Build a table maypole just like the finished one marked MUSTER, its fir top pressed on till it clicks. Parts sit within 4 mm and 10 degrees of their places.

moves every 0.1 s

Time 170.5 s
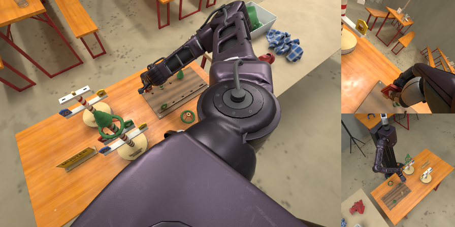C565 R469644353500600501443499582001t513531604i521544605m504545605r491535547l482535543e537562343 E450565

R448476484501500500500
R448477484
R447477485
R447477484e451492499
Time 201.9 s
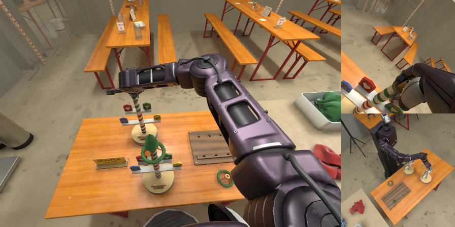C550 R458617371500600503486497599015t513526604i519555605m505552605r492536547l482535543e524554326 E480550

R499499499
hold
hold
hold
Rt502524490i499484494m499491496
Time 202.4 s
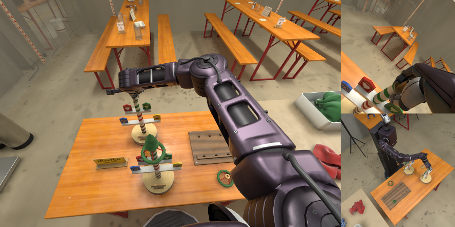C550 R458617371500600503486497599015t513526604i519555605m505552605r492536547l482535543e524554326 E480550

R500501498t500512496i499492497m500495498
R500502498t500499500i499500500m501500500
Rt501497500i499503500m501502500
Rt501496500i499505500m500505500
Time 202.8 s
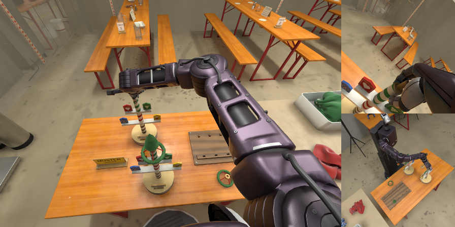C550 R458617371500600503486497599020t512523604i519557605m506553605r492536547l482535543e524554326 E480550

Rt500490500i500511500m500513500r500499502l500499502
Rt500490500l500498503
Rt500493500i501504500m500507500r500498505l500498505
Rr500499504l500500503
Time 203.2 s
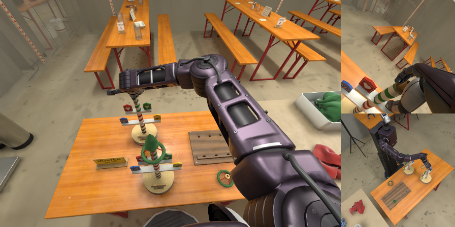C550 R458618371500600503486497599039t513514604i519566605m506565605r492535551l482533547e524555326 E480550

Rl500500503
Rr500500503
R499493499r500500502
R499483499m500501500l501500501
R504471498i500501500r500500501
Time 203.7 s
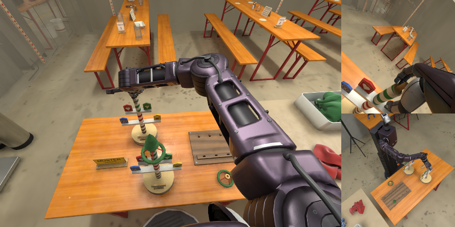C550 R458615371500600503487497599039t513513604i520565605m506565605r492534554l482533549e524553326 E480550

R511463497500501500500
R524474495500504500500
R539498493500506500500r500499501e535491501
R550518492499507500500
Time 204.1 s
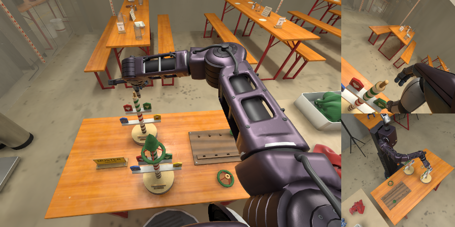C550 R467606370500600503491497600040t513513604i520566605m506566605r492534555l482533549e533547326 E480550

R554526492499507500500l500499501
R553527492499507500500
R552527491500507499500
R552526491500507499500
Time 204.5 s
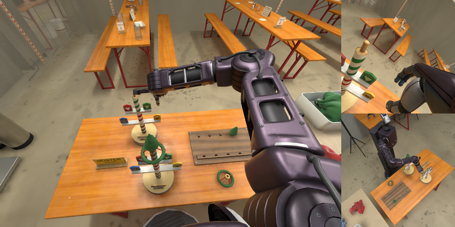C550 R488617367500600503500497600040t513513604i520566605m506566605r492533556l482532550e550552325 E480550

R552526491499507500500e538509490
R552527490499507500500
R552527488499508500500
R551527485500508500500
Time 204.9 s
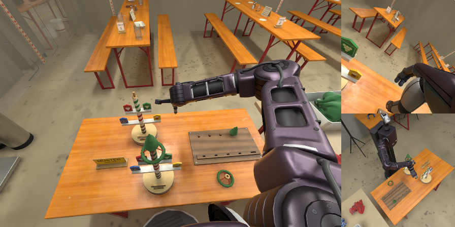C550 R508627364500600502510498599040t513513604i520566605m506566605r492533556l482532550e565556320 E480550

R550528482500507500500
R548528478500507500500
R546528474499507500500e530509480
R543528470499507500500
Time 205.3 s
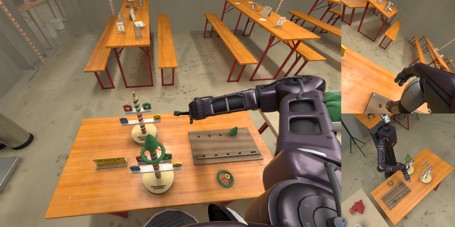C550 R527639356500600501520499598040t513513604i520566605m506566605r492533556l482532550e578561312 E480550

R540528467500507499500
R537527463500508499500
R535527460500508500500
R534527458499507500500
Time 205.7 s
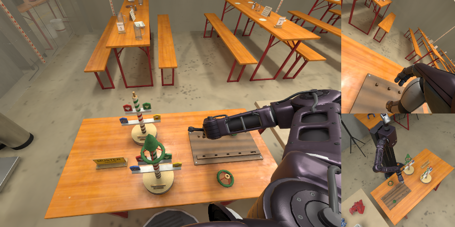C550 R542649342500600501530499596040t513513604i520566605m506566605r492533556l482532550e588565304 E480550

R532527457499507500500
R531526457499507500500
R531527457500507500500
R532527457500507500500
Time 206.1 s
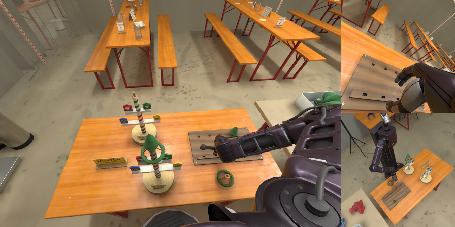C550 R555660325500600500538500592040t513513604i520566605m506566605r492533556l482532550e594569296 E480550

R531527457500507500500e511511481
R531527458499507500500e509513481
R530529459499507500500e505516484
R523531468500506500500e500518490
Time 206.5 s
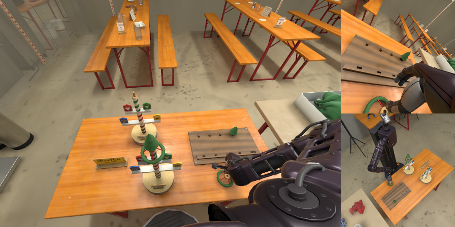C550 R567671309500600500547500588040t513513604i520566605m506566605r492533556l482532550e597574289 E480550

R513531481500504500500e495521495
R504523492e494517498
hold
R499502500
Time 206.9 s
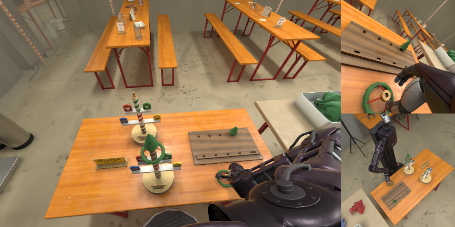C550 R571680304500600500550500587040t513513604i520566605m506566605r492533556l482532550e596581288 E480550

R499500501500501500500
hold
hold
hold
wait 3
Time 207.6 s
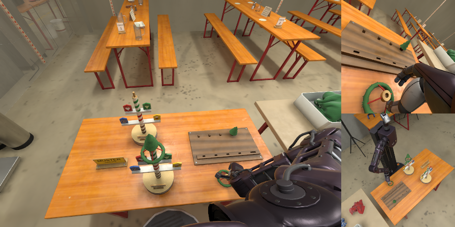C550 R571680304500600500551500586040t513513604i520566605m506566605r492533556l482532550e595581288 E480550

R499512501500494499500
R498523501500490499500
R499526500500491500500
R499519499
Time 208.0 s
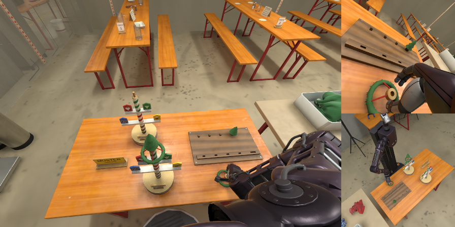C550 R571687304500600500542500591040t513513604i520566605m506566605r492533556l482532550e593585289 E480550

R499511499
hold
R499500500
Rt500506500i500494500m500495500
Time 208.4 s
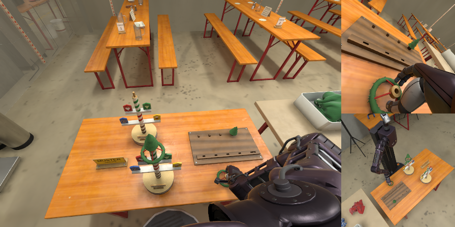C550 R571690304500600500542500591040t513513604i520566605m506566605r492533556l482532550e592587289 E480550

Rt500512500i500488500m500489500
Rm500489500
Rt500501500i500499500m499499500
Rt501511497i499495498m499496498r500501498l500501499
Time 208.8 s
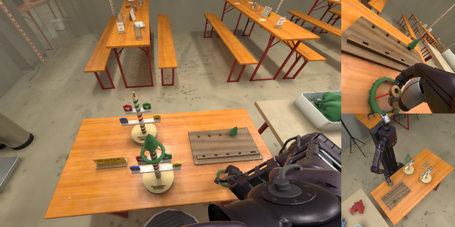C550 R571690304500600500542500591022t513522604i520556605m506557605r492533556l482532550e592587289 E480550

Rt502523492i499489497m499490496r500500497l501500498
Rt503530488i498484495m499485494
Rt503527488r500500498l501500498
Rt502520493i499490497m500489496r500500498l501500498
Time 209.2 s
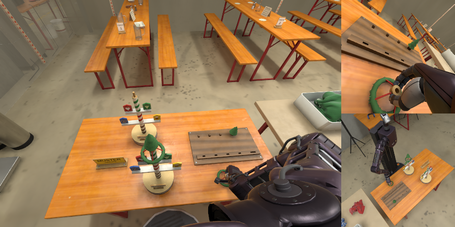C550 R571690304500600500542500591016t513526603i519554605m505556604r492533553l483533548e592587289 E480550

Rt501518493r500500498
Rr500500498l500500498
Rm499491497r500500498l500500498
R499498500
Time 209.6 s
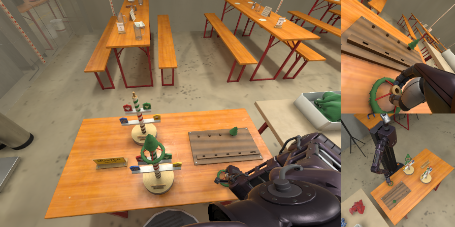C550 R571690304500600500542500591016t513526604i519554605m506555604r492533551l483533546e592587289 E480550

R500494499r500500498l500500498
R500489500500501499500
R500483500
R499483500
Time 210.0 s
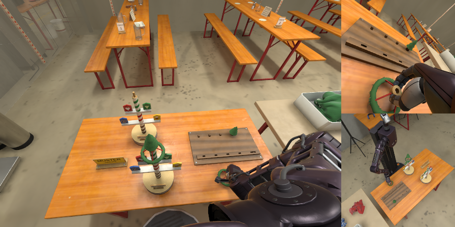C550 R571686304501600500543500590016t512526603i519554605m506556605r492533549l482533544e593585288 E480550

Ri500491497m499490496r500501499l500501499
hold
hold
R490490508500496500500
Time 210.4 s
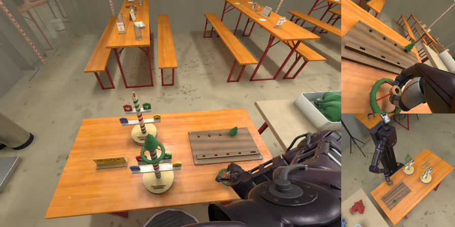C550 R571684304501600500543500590017t512526603i520554605m506556605r492534548l482534543e595583288 E480550

R480479517500493500500t503518493r499501499l500501500
R470469525500490500500
R466466529500489501500
R464464530500488501500e501481510
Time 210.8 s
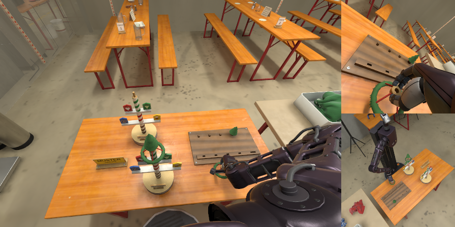C550 R561674313500600500532500595016t513526603i520554605m505555605r491535547l482535543e596578290 E480550

R464464530500488500500r500501500
R464463531500487500500
R464463531500488500500
R464463531500488501500
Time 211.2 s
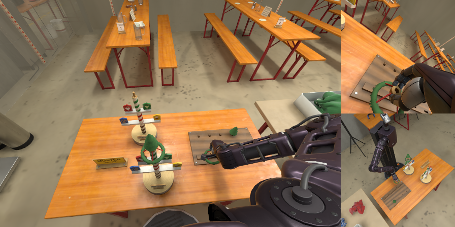C550 R548660325500600500516500599016t513526603i520554605m505555605r491536547l482535543e595572294 E480550

R463463530501488501500
R463463530501487501500
R463463529500487500500
R462463528500488500500e487487519
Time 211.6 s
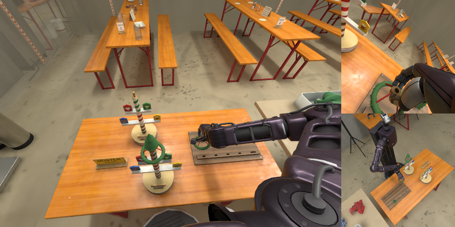C550 R534645336499600500499500600016t513526603i520554605m505555605r491536547l482535543e592568299 E480550

R461463527500488500500
R460463525501488501500
R460463523500488501500
R459462522500488500500
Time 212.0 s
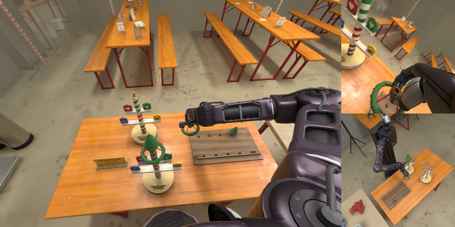C550 R519631347499600500483500598016t513526603i520554605m505555605r491536547l482535543e585563307 E480550

R459462520500488500500
R457462519501488500500
R457463518501488501500e474482519
R456463516501488501500
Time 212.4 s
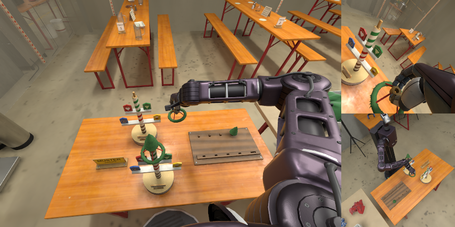C550 R503616354499600500467499594016t513526603i520554605m505555605r491536547l482535543e575558315 E480550

R456463515500488501500
R455463514500488500500
R455463515500488500500
R455463515501488500500
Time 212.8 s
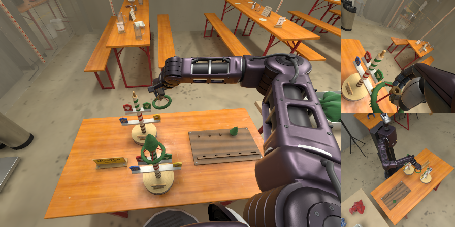C550 R486602361499600500452500588016t513526603i520554605m505555605r491536547l482535543e562550321 E480550

R455464515501488501500
R452468515501488501500
R451477515501488501500e455489508
R455499514501488500500t503519493i498490497m500489495
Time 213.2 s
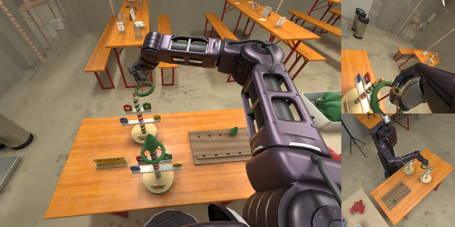C550 R468590367498600500438499579016t513526603i520554605m505555605r491536547l482535543e546546325 E480550

R463520512501488500500t503522491i498489496m500487494
R478533507500491500500t503525490i498487496m499486494
R492532502500495501500t503526488i498487495
R500520499m499486494
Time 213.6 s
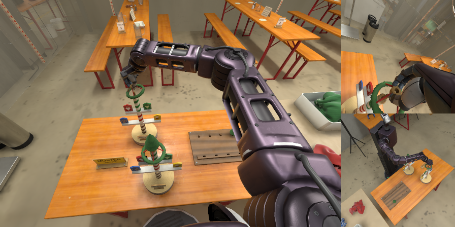C550 R458600371498600499429499570015t513527603i521553605m505555604r491536547l482535543e537551326 E480550

Rt502519493i498491497m500489496r500501499l500501499
R499501498501500500500t502517494i498492498m500490496
hold
Rt501517494
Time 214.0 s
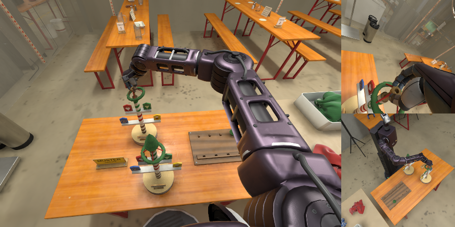C550 R458602371497600500429498570015t514526603i520553605m505555605r492537546l481536542e537553326 E480550

R500500499500500501500
R501500499499500504500
R501501499498499506500
R500502499497499507500
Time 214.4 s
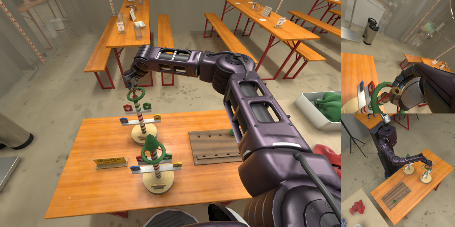C550 R458602371493600498428496570015t514526604i520553605m505555604r492537546l481536542e538554326 E480550

R499502499497499507500
R500502499497499507500
R500502499498498507500
R500501499498498507500
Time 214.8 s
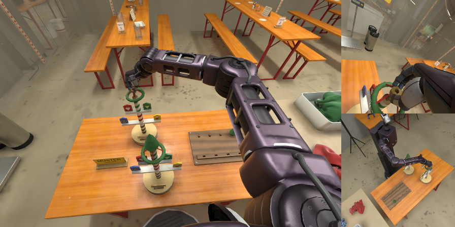C550 R458603371484599494428492569015t514526604i520553605m505555604r492537546l481536542e541557326 E480550

R500503499498499505500
R499503499499500503500
R499505498
R499506498
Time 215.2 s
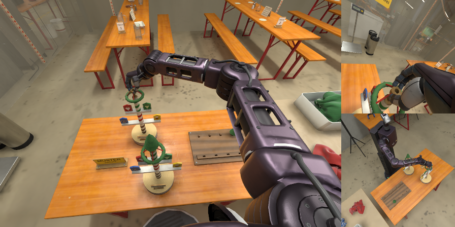C550 R457605371479597493428490568015t514526604i520553605m505555604r492537546l481536542e542560326 E480550

R500506498
R499505499t500518494m500491496
R499505499
R499505498
